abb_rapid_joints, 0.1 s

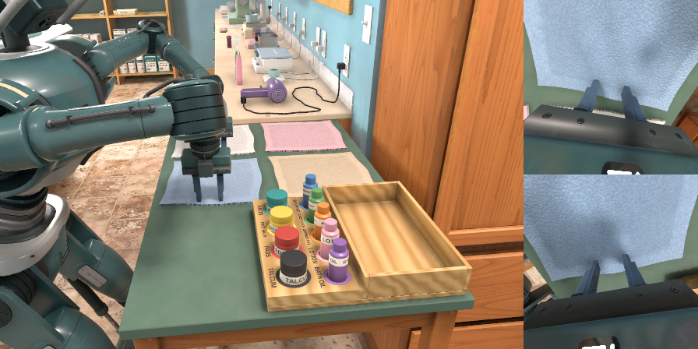R joints 99 6 -110 103 -86 66 8, 354 50 16, 0 6 -100, 100 -6 0, 41. L joints 108 63 -125 123 -91 68 -36, 368 260 16, 0 -5 -100, -100 6 0, 41. Torso joints 373. Base. Camera 396 -853 522, 8 89 -45, 99 -11 -2
T_ROB_R: MoveAbsJ [98.5,6.2,-110.1,103.2,-86.0,66.3,8.4], vmax, fine, tool0;
T_ROB_R: g_MoveTo 41.4;
T_ROB_L: MoveAbsJ [108.5,63.2,-124.8,122.8,-91.2,67.7,-36.3], vmax, fine, tool0;
T_ROB_L: g_MoveTo 41.3;
Set_torso [372.8];
Set_base [0.0,0.0,0.0];

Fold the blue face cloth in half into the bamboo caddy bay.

T_ROB_R: MoveAbsJ [98.5,5.9,-110.3,103.0,-85.9,66.6,8.4], vmax, fine, tool0;
T_ROB_R: g_MoveTo 38.4;
T_ROB_L: MoveAbsJ [108.3,63.1,-125.0,122.7,-91.4,67.5,-36.3], vmax, fine, tool0;
T_ROB_L: g_MoveTo 38.3;
Set_base [-0.1,0.2,0.0];
